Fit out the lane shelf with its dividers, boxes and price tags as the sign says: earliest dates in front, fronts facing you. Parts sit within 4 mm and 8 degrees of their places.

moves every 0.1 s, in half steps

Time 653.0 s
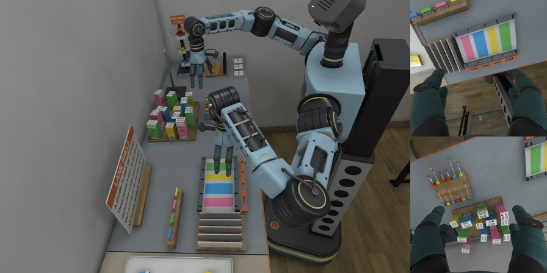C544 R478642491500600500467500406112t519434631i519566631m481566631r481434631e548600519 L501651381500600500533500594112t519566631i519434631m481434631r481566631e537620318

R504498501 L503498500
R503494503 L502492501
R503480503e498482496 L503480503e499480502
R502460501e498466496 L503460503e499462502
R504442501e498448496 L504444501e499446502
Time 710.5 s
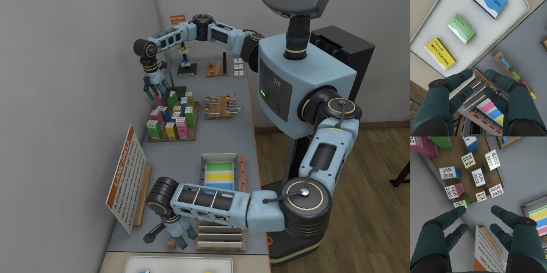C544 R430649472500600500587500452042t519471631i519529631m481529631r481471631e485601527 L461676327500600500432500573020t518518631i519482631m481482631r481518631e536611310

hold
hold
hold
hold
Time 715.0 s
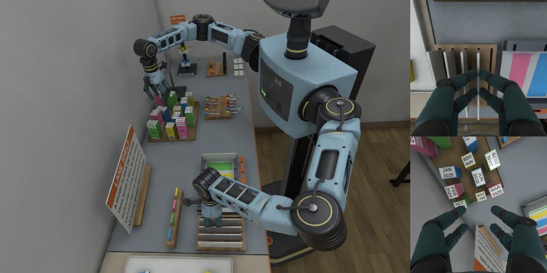C544 R431649472500600500587500451042t519471631i519529631m481529631r481471631e485601527 L484698351500600500506500600000t518506630i519493630m481493630r481506630e543619307

L502436531
L502432557
L503442589
L503458613
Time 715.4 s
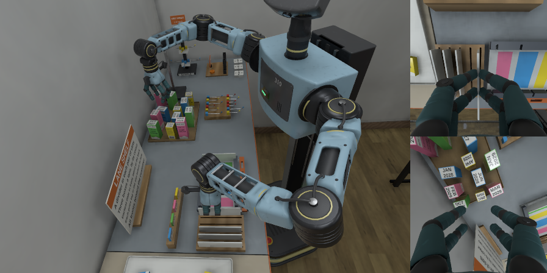C544 R431649472500600500587500451042t519471631i519529631m481529631r481471631e485601527 L484688358499600500506500600000t518506630i519493630m481493630r481506630e540615308

L506476631
L505488639
L507496643
L505498644
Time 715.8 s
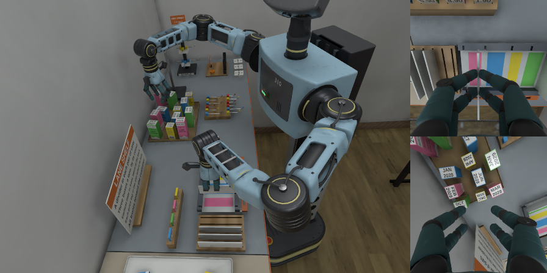C544 R431649472500600500587500451042t519471631i519529631m481529631r481471631e485601526 L485685379500600499506501600000t518506630i519493630m481493630r481506630e527616317

L507500643e418506590
L506502637
L506512619
L505520596
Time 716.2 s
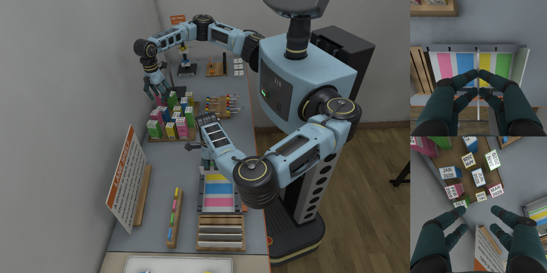C544 R431649473500600500587500451042t519471631i519529631m481529631r481471631e485601526 L485686401500600499506501600000t518506630i519493630m481493630r481507630e515617332

L503526561
L503526534
L502518513
hold
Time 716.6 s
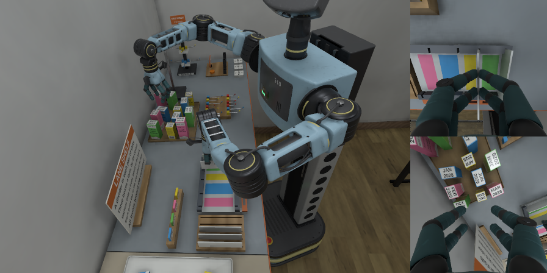C544 R431649473500600500587500451042t519471631i519529631m481529631r481471631e485601526 L485690409500600499506501600000t518506630i519493630m481493630r481506630e511620339

L503504500t500477486
hold
hold
hold
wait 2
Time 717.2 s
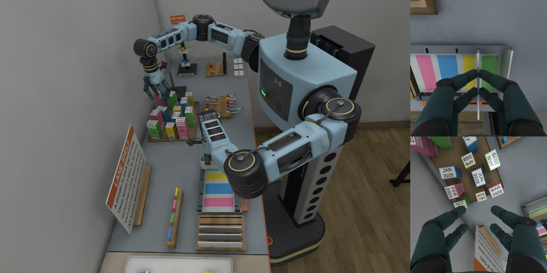C544 R431649473500600500587500451042t519471631i519529631m481529631r481471631e485601526 L485690409500600500506500600000t518506630i519493630m481493630r481506630e511620339

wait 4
L503500497498500499500
L501504498498502499500
L503508500
L503514500
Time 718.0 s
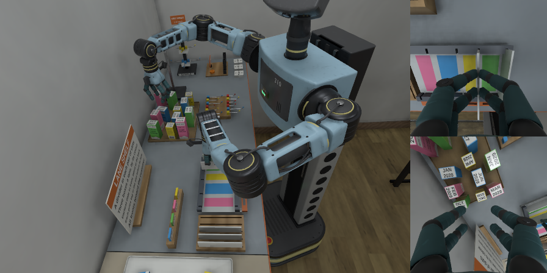C544 R431649473500600500587500451042t519471631i519529631m481529631r481471631e485601526 L485691409500600499507501600000t518506630i519493630m481493630r481506630e511620339

L503516500
L501518498
L501516498
hold
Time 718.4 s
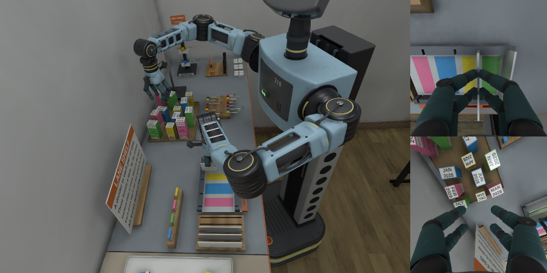C544 R431649473500600500587500451042t519471631i519529631m481529631r481471631e485601526 L485693409500600499507501600000t518506630i519493630m481493630r481506630e511621340

L504508498
hold
hold
L504510498
L504514498
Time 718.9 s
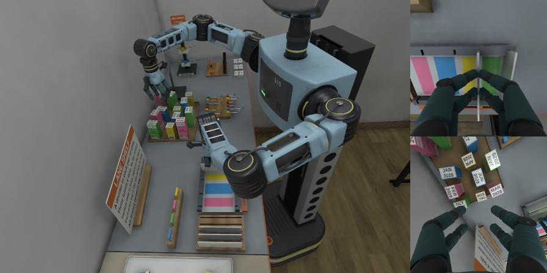C544 R431649473500600500587500451042t519471631i519529631m481529631r481471631e485601526 L485694409501600499507501600000t519506630i519493630m481493630r481506630e511622340

L504520498
L504524498
L504524498
L506522500
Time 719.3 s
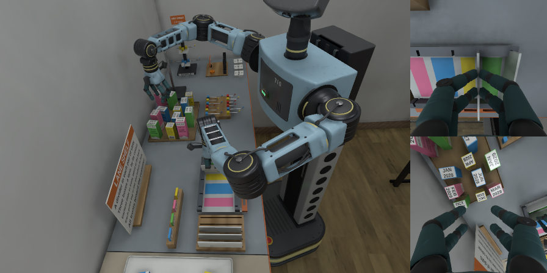C544 R431649473500600500587500451042t519471631i519529631m481529631r481471631e485601526 L485697409501600499507501600000t518506630i519493630m481493630r481507630e511623340

L504516498
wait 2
L503510497
L503508497t500482490i500528483m500527483r500474484
L503504497t500494497i500510495m500510495r500490495
L503500497t500501500i500499500m500499500r500501500
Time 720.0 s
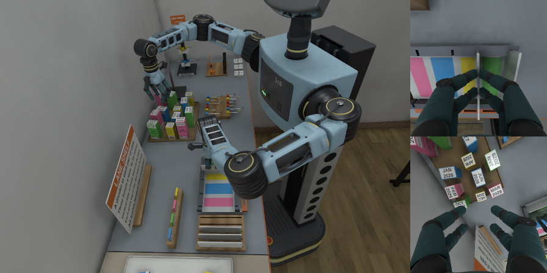C544 R431649473500600500587500451042t519471631i519529631m481529631r481471631e485601526 L485697409500600499507501600000t519506630i519492630m481493630r481507630e511623340

L504496498t500503500i500497500m500497500r500503500
L503488497t500504500i500496500m500496500r500504500
L504470495
L502450489i500499500
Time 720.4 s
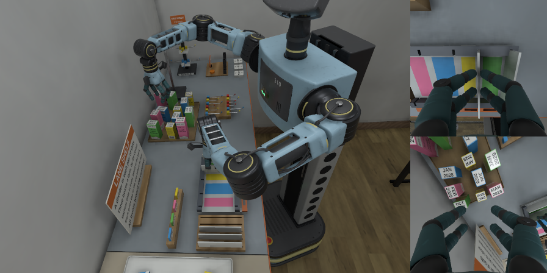C544 R430649473500600500587500451042t519471631i519529631m481529631r481471631e485601526 L485695409500600499507501600006t519510630i519488631m481489630r481511630e511622340

L502444464t500502500i500499500
L501448435i500499500m500499500r500501500
L501466398m500499500
L500484371t500501501m500499501r500502501
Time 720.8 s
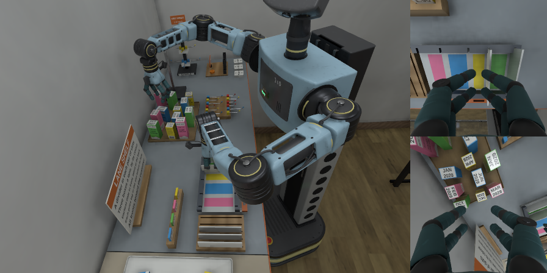C544 R431649473500600500587500451042t519471631i519529631m481529631r481471631e485601526 L485687401500600499507501600009t519512630i519488631m481488630r481512630e515618332

L501498354t500501501
L502504347
L501506345500498500500i500499500m500499500
L501508345
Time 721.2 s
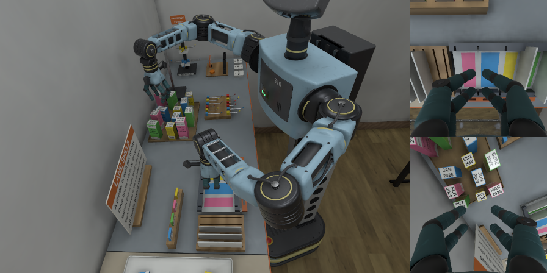C544 R431649472500600500587500451042t519471631i519529631m481529631r481471631e485601527 L485687380500600500507500600010t519513631i519487631m481487631r481513631e528616316

L499508344
L501510348
L501518364e568494464
L503528389
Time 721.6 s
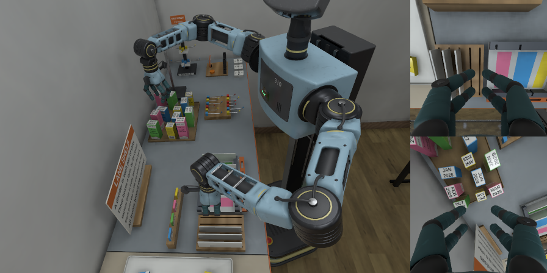C544 R431649472500600500587500451042t519471631i519529631m481529631r481471631e485601527 L484689353500600500506500600011t519513631i519486631m481486631r481513631e543615307

L501532425
L502532457
L500522482
L502512494
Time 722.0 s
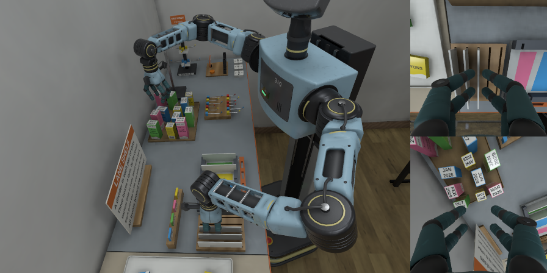C544 R431649472500600500587500451042t519471631i519529631m481529631r481471631e485601527 L484694344500600500506500600011t519513631i519486631m481486631r481513631e546616305

hold
hold
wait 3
L502500501
L500500503
